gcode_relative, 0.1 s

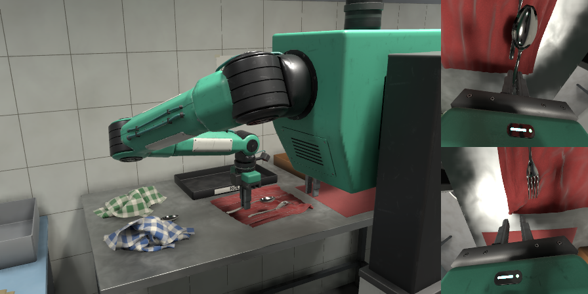R 396 -208 62, -1 5 -100, 100 0 -1, 24. L 437 40 58, 0 -1 -100, -100 0 0, 8. Base. Camera -508 642 567, 85 -46 -27, -48 -87 -3

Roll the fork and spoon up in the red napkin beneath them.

T1 G91 G1 X-0.2 Y-1.2 Z0.0
T2 G91 G1 X2.6 Y-15.6 Z-1.6 A0.0 B-0.1 C0.3 S7.2
